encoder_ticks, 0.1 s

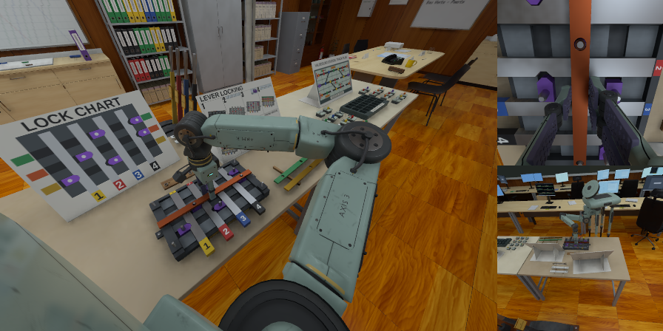R joints 12 106 -82 120 -73 89 -47, 487 312 60, 0 0 -100, 40 91 0, 22. Torso joints 621. Base. Camera 230 37 515, 65 32 -68, 44 -90 0
2187,3249,1118,3416,1221,3064,1511,22,621,0,0,2048

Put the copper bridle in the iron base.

2187,3247,1114,3418,1217,3061,1513,11,621,0,0,2048
